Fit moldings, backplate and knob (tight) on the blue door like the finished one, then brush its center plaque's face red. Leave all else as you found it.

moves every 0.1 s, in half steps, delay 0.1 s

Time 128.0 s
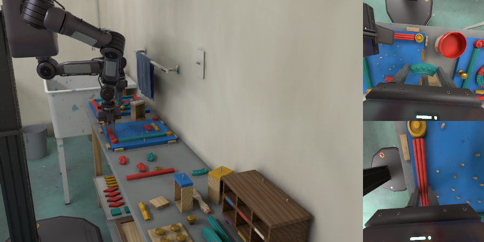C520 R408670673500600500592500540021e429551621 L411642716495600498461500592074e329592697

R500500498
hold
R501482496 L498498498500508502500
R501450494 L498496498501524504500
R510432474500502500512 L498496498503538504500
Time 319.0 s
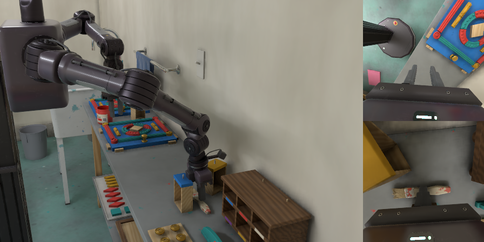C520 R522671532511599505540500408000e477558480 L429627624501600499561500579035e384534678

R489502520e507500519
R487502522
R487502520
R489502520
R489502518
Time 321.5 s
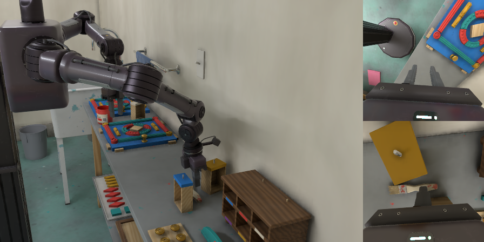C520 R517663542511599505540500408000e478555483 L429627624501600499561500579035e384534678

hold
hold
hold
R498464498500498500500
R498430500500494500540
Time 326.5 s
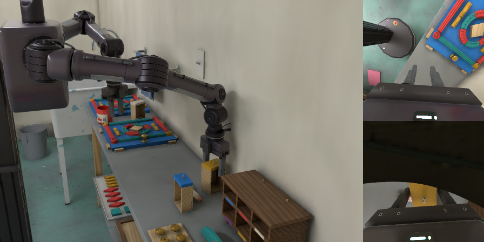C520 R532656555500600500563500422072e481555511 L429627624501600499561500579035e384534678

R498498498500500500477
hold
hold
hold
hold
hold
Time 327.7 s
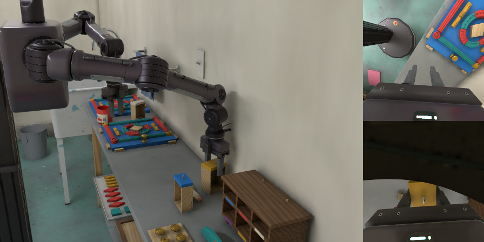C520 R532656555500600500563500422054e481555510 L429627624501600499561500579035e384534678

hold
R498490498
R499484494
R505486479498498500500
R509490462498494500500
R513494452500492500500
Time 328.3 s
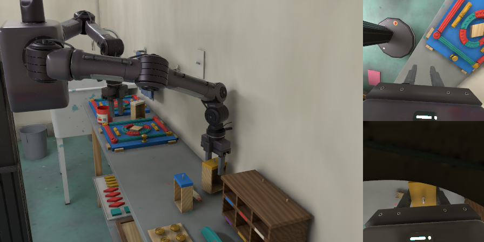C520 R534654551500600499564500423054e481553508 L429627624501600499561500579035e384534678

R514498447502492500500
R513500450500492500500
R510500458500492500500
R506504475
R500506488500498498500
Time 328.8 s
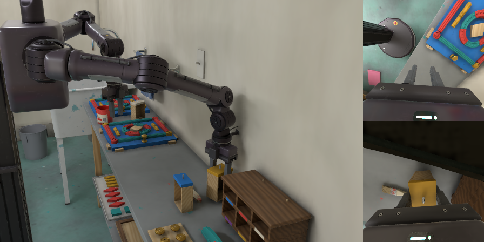C520 R538655540500600500569500428054e481553502 L429627624501600499561500579035e384534678

R497506496
R498504498500500500516
hold
hold
hold
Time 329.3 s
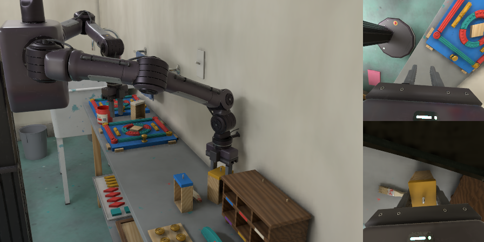C520 R538656540500600500570500428054e481554502 L429627624501600499561500579035e384534678

hold
hold
R496494499
R496478499e501484504
R498458498
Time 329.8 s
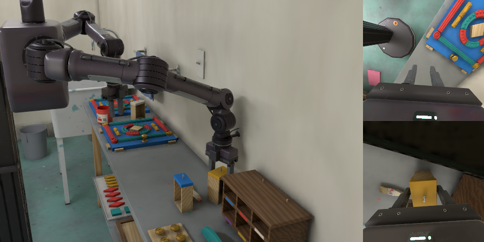C520 R538655540500600500570500428070e481553502 L429627624501600499561500579035e384534678

R498442498
R496438499
R496446501
R496460501
R496478499
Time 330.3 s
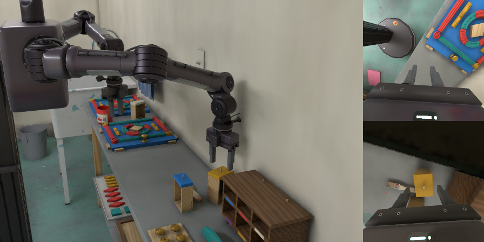C520 R538640540500600500570500428070e482544498 L429627624501600499561500579035e384534678

R498492498
hold
hold
hold
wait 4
R477482509502488498471
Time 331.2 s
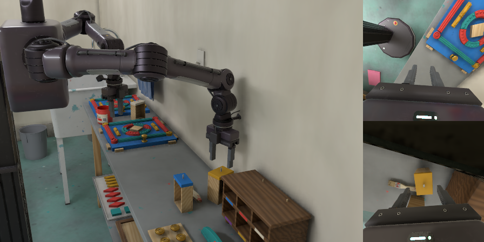C520 R538640540500600500570500428070e482544497 L429627624501600499561500579035e384534678

R457464523503476495500
R439450535505464495500
R428448543507454495500e491466465
R428464543511448494500e492474471
R433486538512446496500e492486475
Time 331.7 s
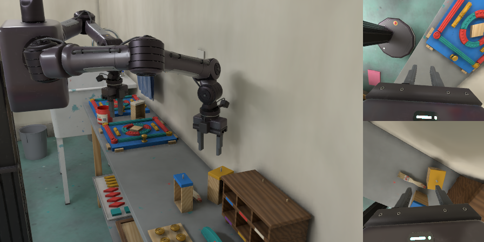C520 R524629548504600506588499453048e479536486 L429627624501600499561500579035e384534678

R444518533512446498500
R455546527512446498500
R467574521512446500500
R476594514512446500500
R479602509512448500500
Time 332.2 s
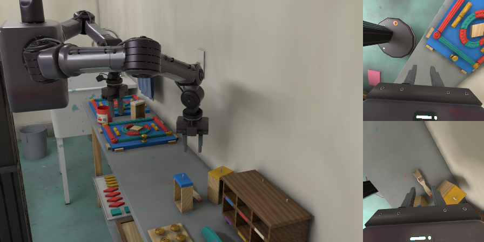C520 R511641556499598518600500504041e479542485 L429627624501600499561500579035e384534678

R481598509510452502500e509544535
R485580506509462503500e505534536
R489554506506472501500
R492528501504486499500
hold
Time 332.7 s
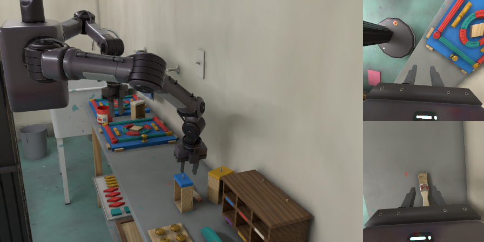C520 R508663558490597523592500539041e481550491 L429627624501600499561500579035e384534678

hold
R498498498500500500500
R498502500
R500526500
R502550498
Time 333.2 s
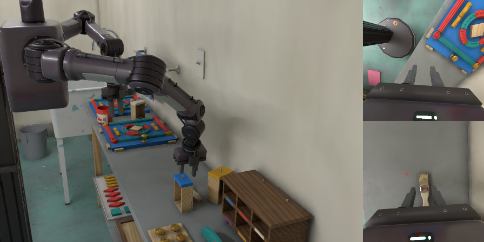C520 R508664558490597524592500540041e481552492 L429627624501600499561500579035e384534678

R500552498
R500540498500500500460
R498520498
hold
hold
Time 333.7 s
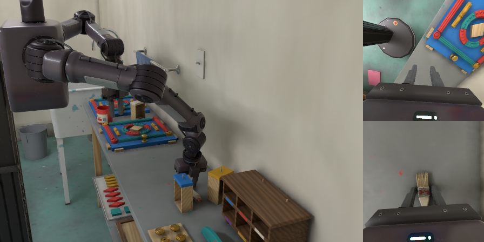C520 R508674558490597524592500540041e480558495 L429627624501600499561500579035e384534678

hold
hold
R496496499 L496498501
R494468499498498500500 L484496504491500493500
R492434503498494498500 L473494512480500487500
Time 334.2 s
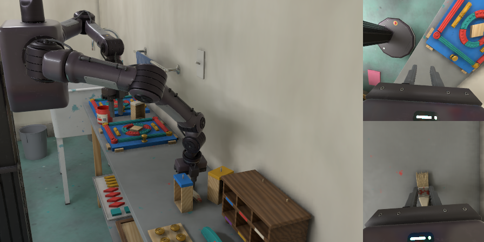C520 R508673558489597523592501540029e480556494 L428627624501600498561501579035e380535679

R478418513493478493500e507444505 L460490518471498484500
R459420520485462492500e509438533 L454488519467498481500
R453424525480454489500e508448539 L454486519465496479500
R452426527482448485500e502456540 L456486519462494477500
R450426528481444483500 L462486516466494479500
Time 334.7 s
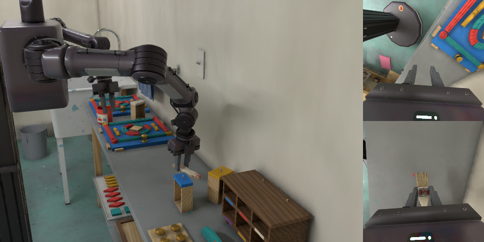C520 R501655562492599512579500561029e482544496 L419625629516595473560512579035e343544680

R450422528483442480500 L468488513475494483500
R450424530485442478500 L479492507484496490500
R450428534489442477500
R451436538491442477500
R451446538492442475500
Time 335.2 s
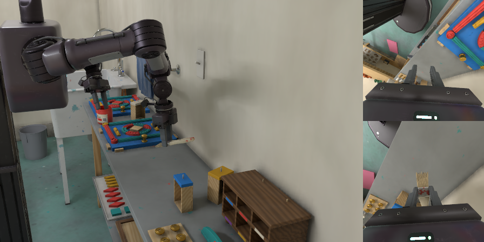C520 R486632572512599497530500596029e479525512 L412622632530585456559520578035e318553667

R447458540498442474500e477454550
R444468545500442474500 L498498498
R444480547502442473500
R445490551506442475500
R443494555511442476500
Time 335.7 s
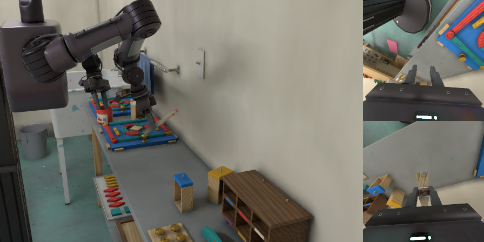C520 R473624583535594506479501598029e473517523 L412622632529585456559520578035e318552668

R441494555513442478500
R438494556515444480500e480494539
R434492560517442479500e481494535
R431490567519442481500e486500528
R428488573522444485500e491504522
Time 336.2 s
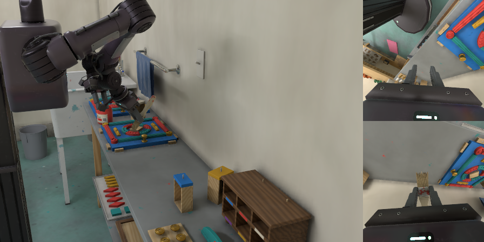C520 R456622600541582539431501572029e468515535 L412623632529585456559520578035e319552668

R433488569521450489500e494504513
R445488555517458491500
R463490536512472496500
R484494515
R496498501502498500500
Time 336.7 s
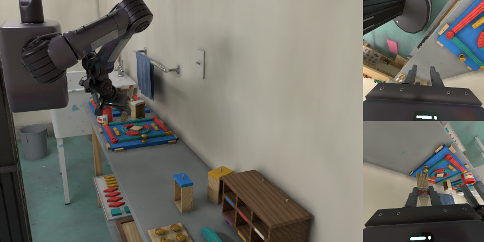C520 R441619616527570566407500537029e466515538 L412623632529585456559520578035e319553668

hold
hold
B500501500
B500505500
R500498498 B500511500
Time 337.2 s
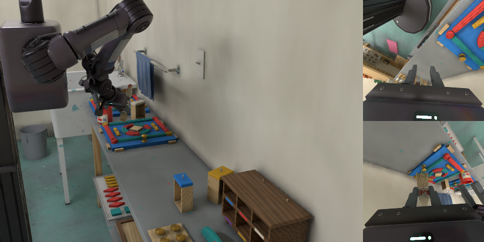C520 R440619617526569567407500537029e466515539 L412622632529585456559520578035e318553668

B500518500
B500524500
B500529500
B500533501
B500538501
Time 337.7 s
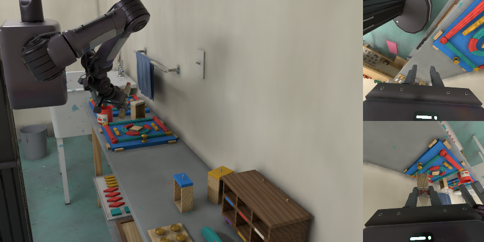C520 R435619628526569567407500537029e460515552 L407623644529585456559520578035e313553681

B499542500
B499546500
B500549500
B500552501
B500555501
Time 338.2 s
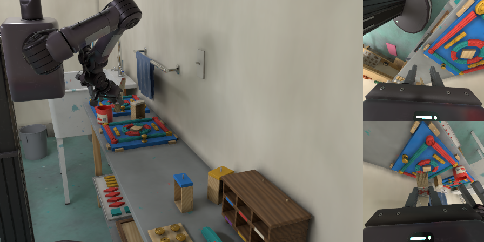C520 R425619651526569567407500536029e450515576 L397622667529585456559520578035e302553705

B499557500
B499558500
B499558501
B500558501
B500557500
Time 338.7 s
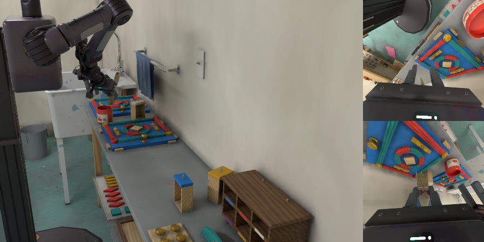C520 R413619678526569567407500536029e439515599 L385623693530585456559520578035e292553728

B500556500
B500554500
B500552501
B500550501
B499546500
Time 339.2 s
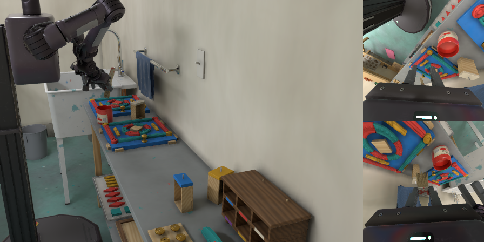C520 R401619706526570567407500536029e427515627 L373623721530585456559520578035e279553756

B499542500
B500537500
B500533500
B500528500
B500522500
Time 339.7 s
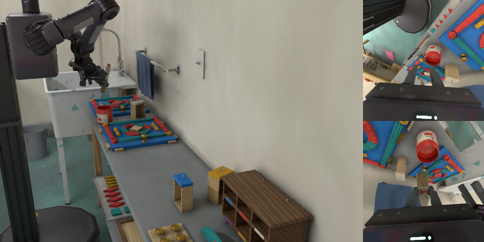C520 R392619726526569567407500536029e418515648 L364623742530585456559520578035e270553776

B500517500
B500511500
B500505500
hold
hold
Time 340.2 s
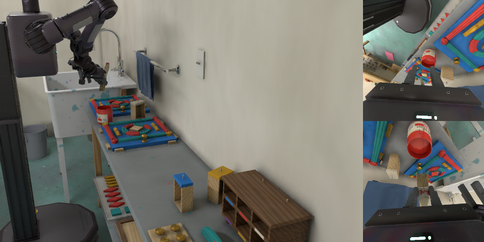C520 R389619734526570567407500536029e415515655 L360623749530585456559520578035e267553784

hold
hold
hold
hold
hold
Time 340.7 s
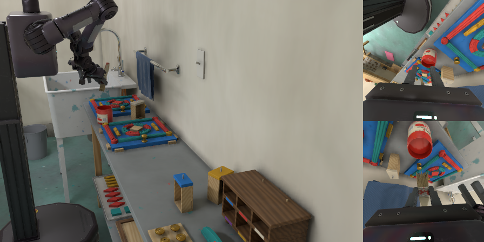C520 R389619734526569567407500536029e415515655 L361623749530585456559520578035e267553784

hold
R499522496
R500548498
R500558500
R500558500e509550517
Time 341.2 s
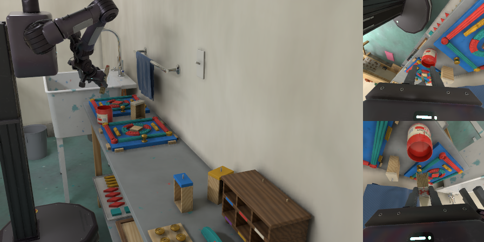C520 R389626734526569567407500536029e415521659 L361622749530585456559520578035e267553784

R500560498e515560508
R502560498e518566501
R502560498e514564500
R499560496e510564501
R500556498e510562497
